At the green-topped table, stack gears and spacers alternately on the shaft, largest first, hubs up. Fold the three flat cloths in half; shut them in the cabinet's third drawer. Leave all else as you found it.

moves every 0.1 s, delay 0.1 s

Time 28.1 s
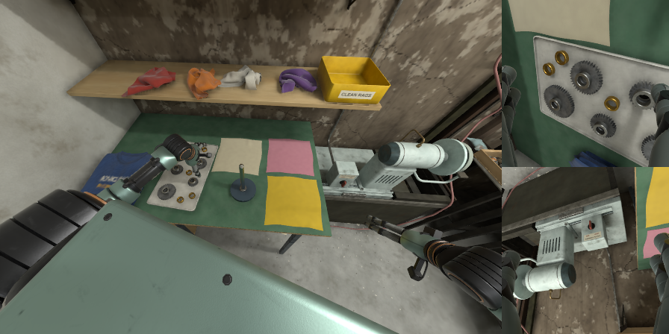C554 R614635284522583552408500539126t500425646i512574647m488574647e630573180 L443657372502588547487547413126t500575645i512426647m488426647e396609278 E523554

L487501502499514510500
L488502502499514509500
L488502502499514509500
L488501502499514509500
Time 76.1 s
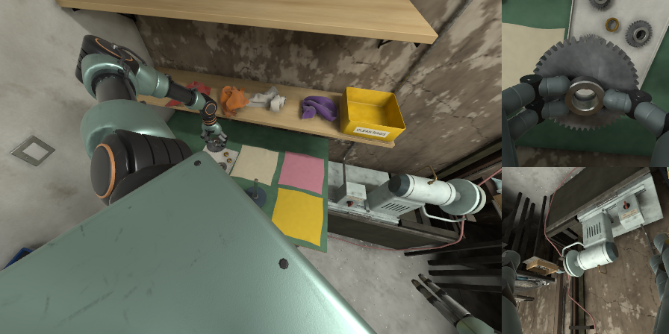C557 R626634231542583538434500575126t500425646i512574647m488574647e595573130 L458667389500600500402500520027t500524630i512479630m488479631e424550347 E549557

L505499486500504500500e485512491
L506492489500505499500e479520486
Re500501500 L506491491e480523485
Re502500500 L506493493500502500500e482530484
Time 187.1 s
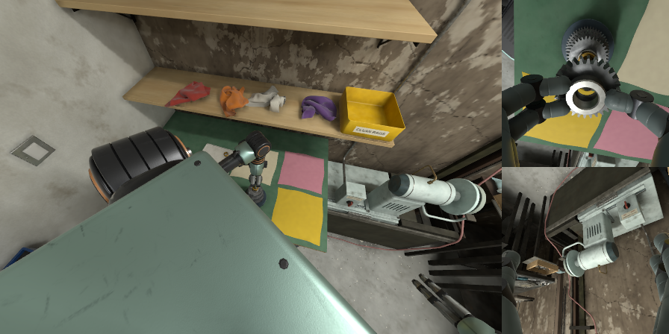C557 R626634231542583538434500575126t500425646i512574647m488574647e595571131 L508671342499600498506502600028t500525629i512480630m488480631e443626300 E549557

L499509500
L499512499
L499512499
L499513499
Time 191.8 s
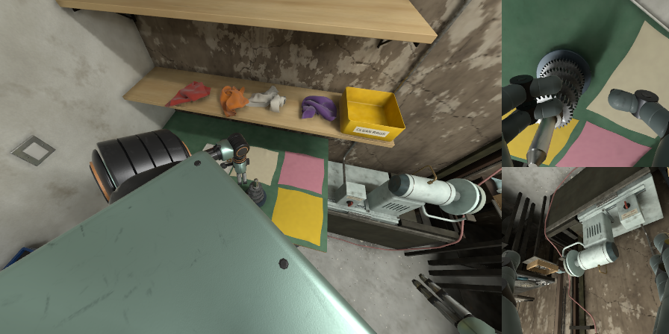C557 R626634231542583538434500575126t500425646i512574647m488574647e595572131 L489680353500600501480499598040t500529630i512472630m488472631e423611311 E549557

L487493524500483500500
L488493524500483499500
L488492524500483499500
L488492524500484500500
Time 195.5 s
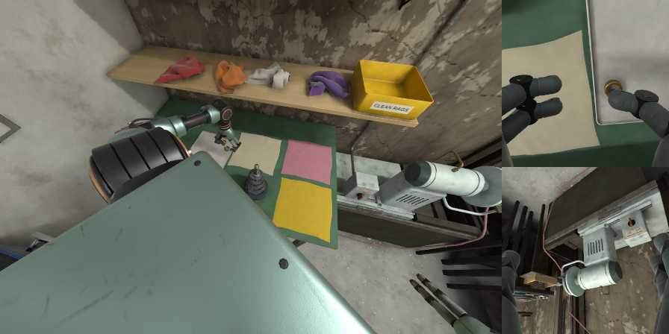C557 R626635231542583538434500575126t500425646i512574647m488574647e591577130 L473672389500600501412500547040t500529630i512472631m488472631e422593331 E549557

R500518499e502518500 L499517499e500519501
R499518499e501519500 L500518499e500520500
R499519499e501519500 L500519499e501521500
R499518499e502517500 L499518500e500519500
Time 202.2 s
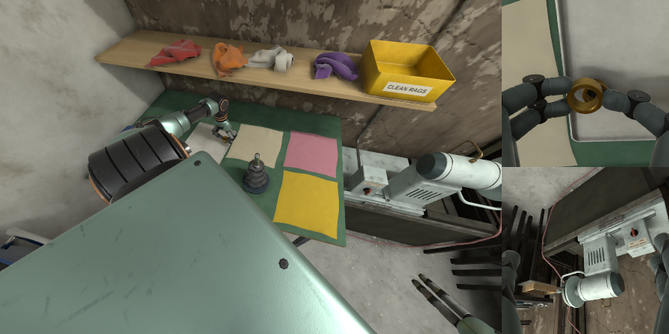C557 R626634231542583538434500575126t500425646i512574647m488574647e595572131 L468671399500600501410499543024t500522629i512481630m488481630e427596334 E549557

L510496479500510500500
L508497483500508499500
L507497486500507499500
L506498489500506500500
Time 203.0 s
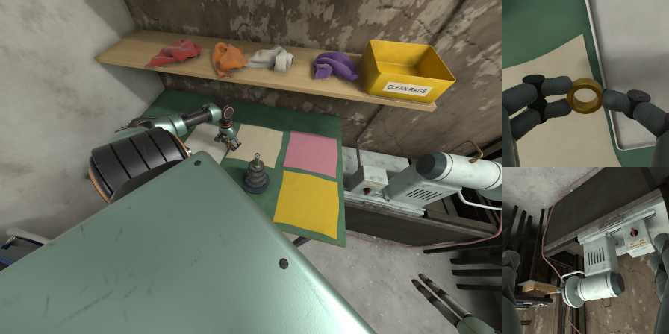C557 R626634231542583538434500575126t500425646i512574647m488574647e595572131 L475669389500600500419500559024t500522629i512481630m488481630e422594331 E549557

hold
R500498499e500499500 L499497499
R500494499e500495500 L499493499e500494500
R499488499e500489500 L499488499e500490500
R499483498e500484500 L499483499e501485499
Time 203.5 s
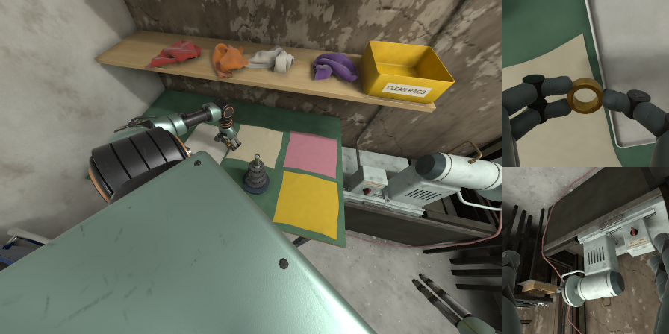C557 R626633231542583538434500575126t500425646i512574647m488574647e595573131 L475669388500600500419500559024t500522629i512481630m488481630e422594331 E549557

R500479498e501477500 L500479499e500480500
R500475498e510460502 L500475499e499476501
R499473499e515449505 L499472499e498474502
R499474499e508463503 L499474500e499476501
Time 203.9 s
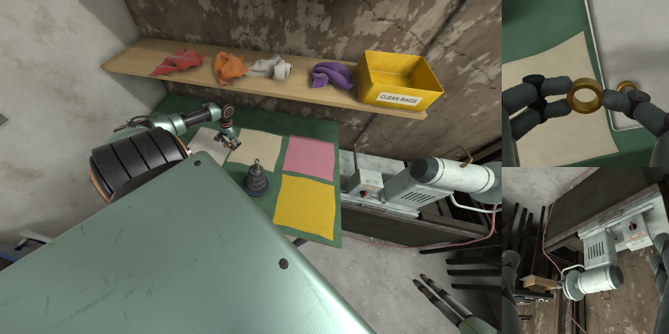C557 R626632231542582538434500575126t500425646i512574647m488574647e597570131 L475668389500600500419500559024t500522629i512481630m488481630e422594332 E549557

R499477499e501476501 L500478500e500479500
R500478498e500478500 L500477499e500479500
R500478498e499480500 L499477499e500478500
R499479498e499482499 L499478499e500480500
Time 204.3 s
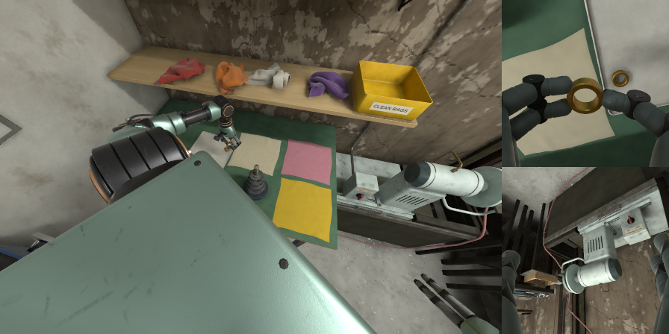C557 R626632231542583537434500575126t500425646i512574647m488574647e599565132 L475668389500600500419500559024t500522629i512481630m488481630e421593332 E549557

R499478499e500480500 L500478499e500479500
R500478499e502477501 L500478499i500505498m500505498e500480500
R500479499e501479500 L499479499e500480500
R499479498e499481500 L499479500e500480500
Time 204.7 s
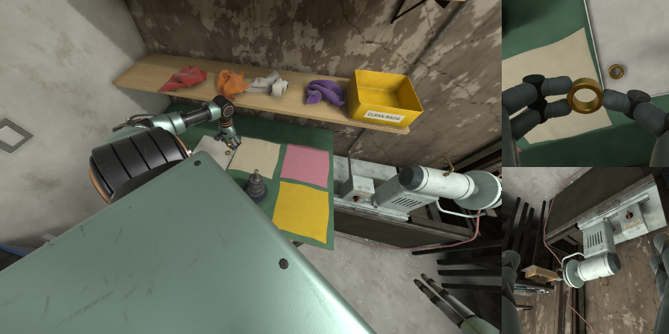C557 R626632231542583538434500575126t500425646i512574647m488574647e599565132 L475668388500600500419500559024t500522629i512481630m488481630e421593332 E549557

R499479498e499481500 L499478499e500480500
R499478498e499481500 L499478499e500480500
R500477498e501478500 L499477499e500479500
R500476499e501476500 L500476499e500478500
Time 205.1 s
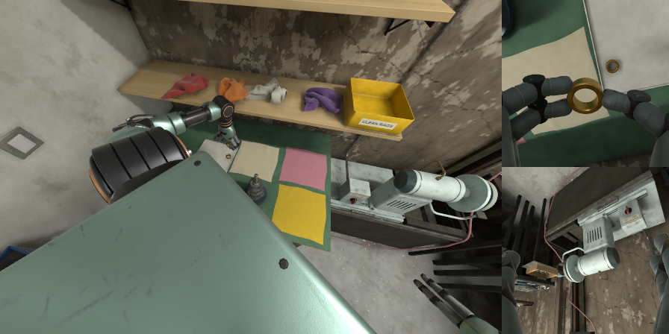C557 R626632231542583537434500575126t500425646i512574647m488574647e599566132 L475668389500600500419500559024t500522629i512481630m488481630e421593332 E549557

R499479499e496487498 L500479499e501480499
R499484498e486508495 L500484499e503485498
R500490498e487511496 L499489499e502491498
R500495498e495503499
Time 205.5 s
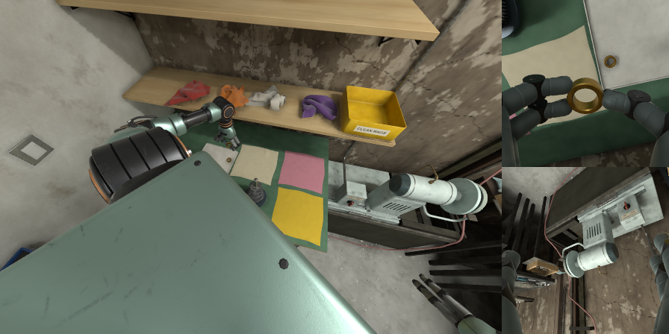C557 R626634231542583537434500575126t500425646i512574647m488574647e596571131 L475669389500600500419500559024t500522629i512481630m488481630e422594331 E549557

R499498499
hold
hold
L500498499
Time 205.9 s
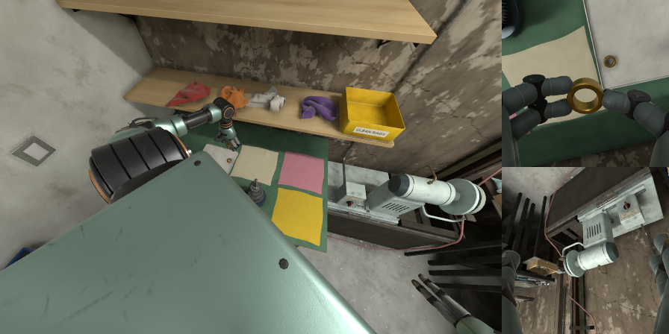C557 R626634231542583538434500575126t500425646i512574647m488574647e595573130 L475670389500600500419500559024t500522629i512481630m488481630e422594331 E549557

hold
L500498496501502500500
L501498492501504500500
L503497489500506500500
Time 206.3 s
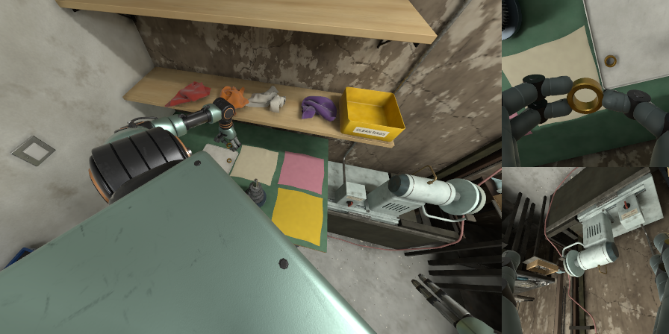C557 R626634231542583538434500575126t500425646i512574647m488574647e595573130 L475670388500600501421500561024t500522629i512481630m488481630e422594331 E549557

L505497487500507500500
L507498483500509500500
L509498479500512500500t500496500
L511498475500514500500
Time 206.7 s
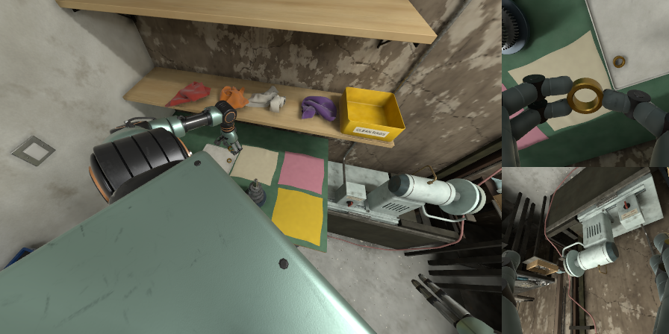C557 R626634231542583538434500575126t500425646i512574647m488574647e595573130 L478669382500600501429499570024t500522629i512481630m488481630e420593330 E549557

L513498473500515500500
L515498472499517500500
L517498471499517499500
L518498471500517499500
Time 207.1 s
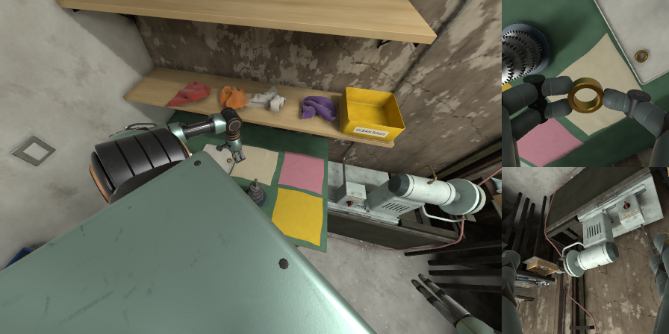C557 R626634231542583538434500575126t500425646i512574647m488574647e595573131 L484669370500600500448500586024t500523630i512481630m488481630e419595327 E549557

L517499473500517500500
L518499473500517500500
L520499472500517500500
L521500474500516500500
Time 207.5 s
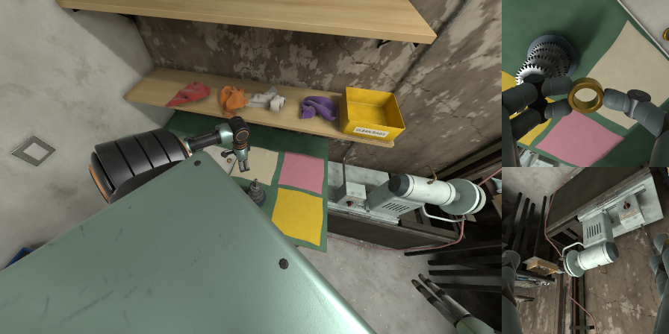C557 R626634231542583538434500575126t500425646i512574647m488574647e595573131 L492669358501600500472500596024t500523630i512481630m488481630e422604320 E549557

L521501476499515500500
L520502478499514500500
L518502481500512500500
L515502484500510500500
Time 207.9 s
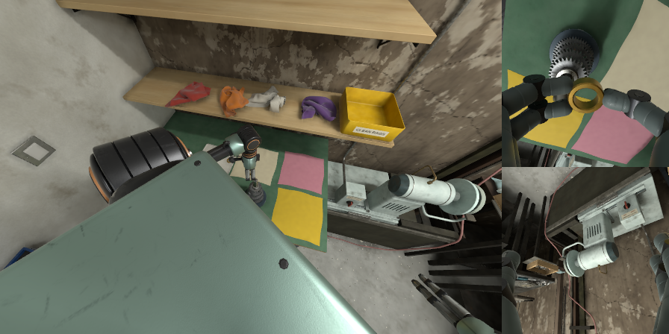C557 R626634231542583538434500575126t500425646i512574647m488574647e594573131 L502670348501600499495501600024t500523630i512481630m488481630e432618309 E549557

L513501487500508500500
L509501490500506500500
L506501493500504500500
L503500496
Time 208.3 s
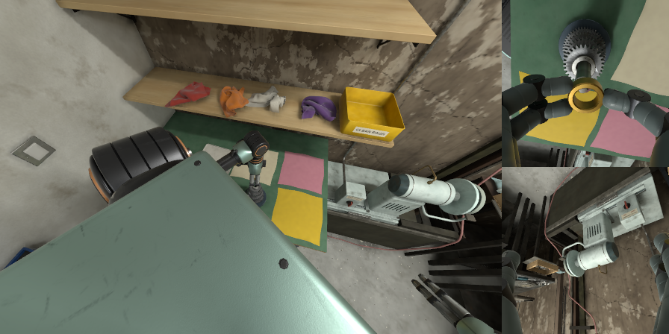C557 R626634231542583538434500575126t500425646i512574647m488574647e594573131 L507671343500600499506501600024t500523630i512481630m488481630e440625301 E549557

hold
hold
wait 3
L498499500
hold
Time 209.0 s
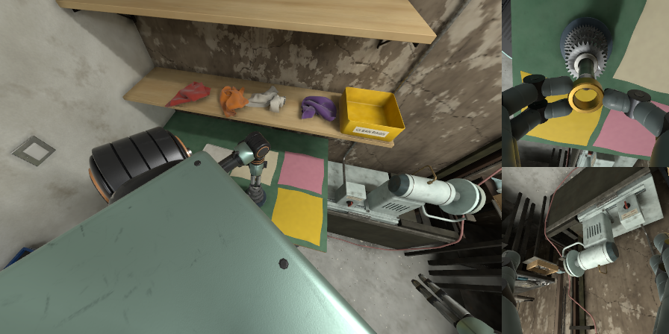C557 R626634231542583538434500575126t500425646i512574647m488574647e594573131 L508671342500600499507501600024t500523630i512481630m488481630e442626299 E549557

L499500500
L499500500t500495497i500504498
L499499500
L499500500
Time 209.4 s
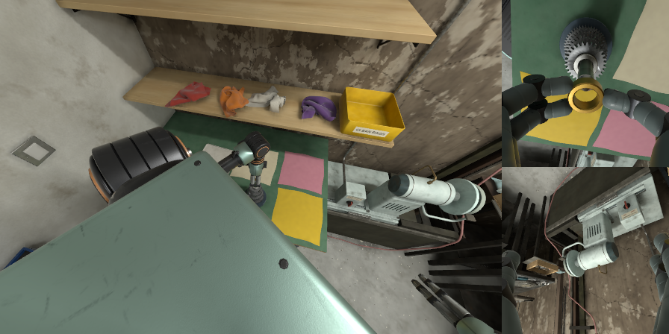C557 R626634231542583538434500575126t500425646i512574647m488574647e594573131 L508671342500600499507501600024t500523630i512481630m488481630e442625300 E549557

L499503500
L499505499
L499506499501501500500
L499506499
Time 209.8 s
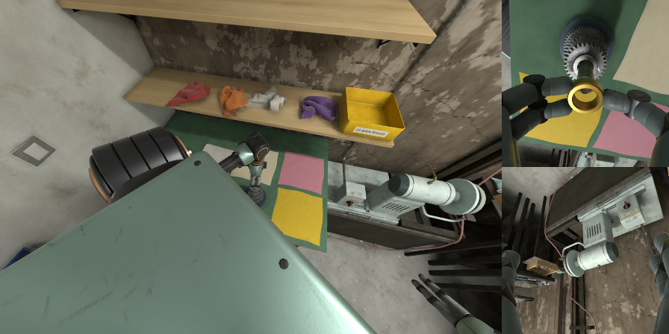C557 R626634231542583538434500575126t500425646i512574647m488574647e594573131 L508673342500600500507500600024t500523629i512481630m488481630e442626299 E549557

L499506499
L499506499
L499506500501500499500
L499508500
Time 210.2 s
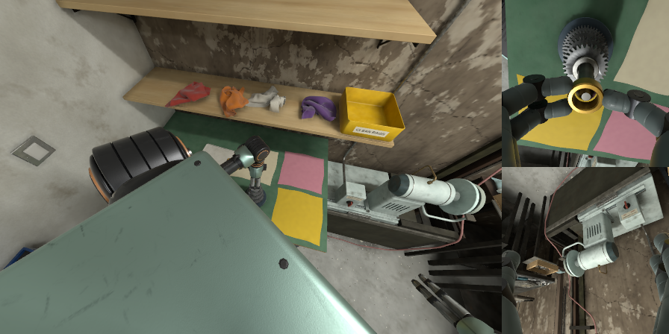C557 R626634231542583538434500575126t500425646i512574647m488574647e594573131 L508676342500600500508500600024t500523629i512481630m488481630e443626297 E549557

L499511500
L499513500
L499514499
L499514499
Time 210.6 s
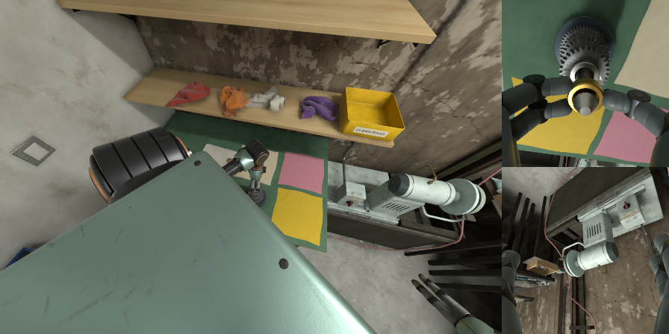C557 R626634231542583538434500575126t500425646i512574647m488574647e594573131 L508681342501600501508499600024t500523629i512481630m488481630e443627295 E549557

L499514500
L499512500
L500508500
L499505500
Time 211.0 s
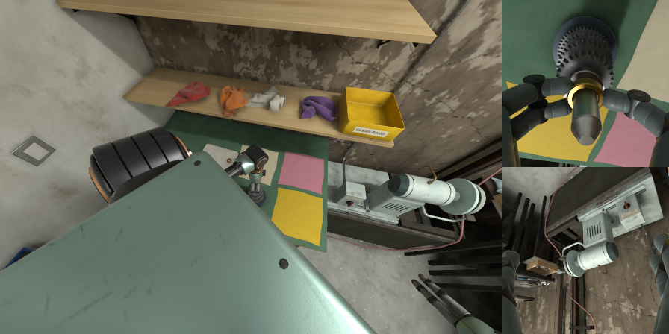C557 R626634231542583538434500575126t500425646i512574647m488574647e594573131 L508687342501600501508499600024t500523629i512481630m488481630e444628293 E549557

L499503500
L499502499
L499501499
hold
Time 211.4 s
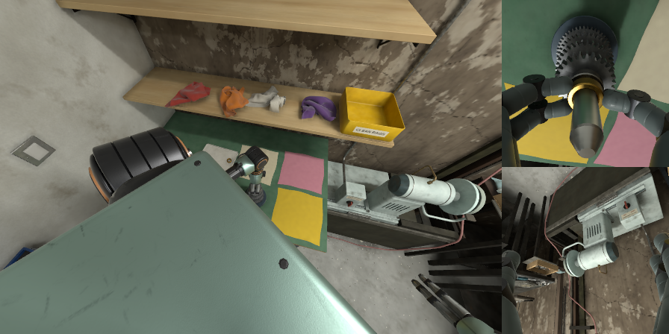C557 R626634231542583538434500575126t500425646i512574647m488574647e594573131 L508689342501600501508499600024t500523629i512481630m488481630e445628292 E549557

hold
Lt500497499m500504498
Lt500499499i500501499m500501499
Lt500501500i500499500m500499500
Lt500502500i500498500m500498500
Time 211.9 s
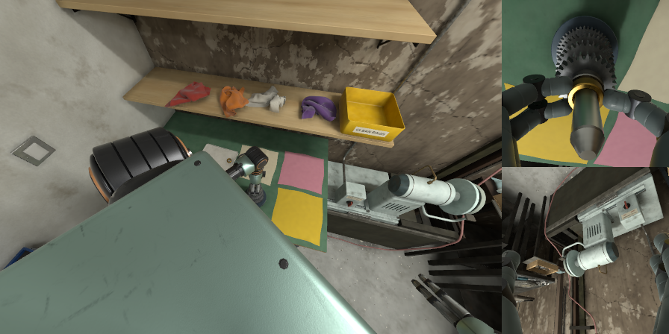C557 R626634231542583538434500575126t500425646i512574647m488574647e594573131 L508689342501600501508499600025t500523629i512481630m488481630e445628292 E549557

Lt500503500i500497500m500496500
Lt500504500i500496500m500495500
Lt500505500i500493500m500493500
hold
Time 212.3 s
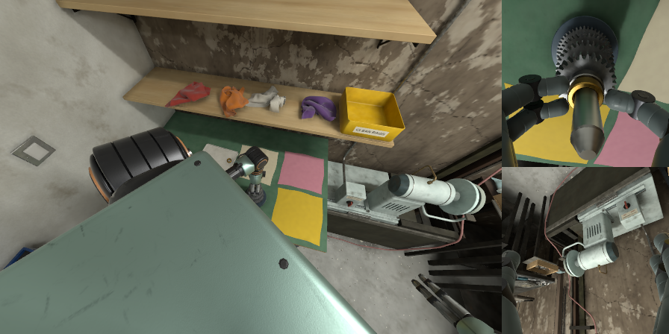C557 R626634231542583538434500575126t500425646i512574647m488574647e594573131 L508689342501600501508499600032t500527629i512478630m488477630e445628292 E549557

Lt500502500m500496500
Li500498500
hold
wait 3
L499493500499499501500
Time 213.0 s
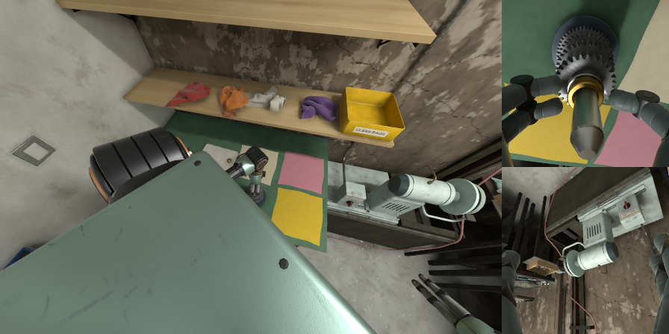C557 R626634231542583538434500575126t500425646i512574647m488574647e594573131 L508689342501600501508499600040t500530629i512472631m488472630e445628292 E549557

L496487500
L484489502
L470496503
L464499504
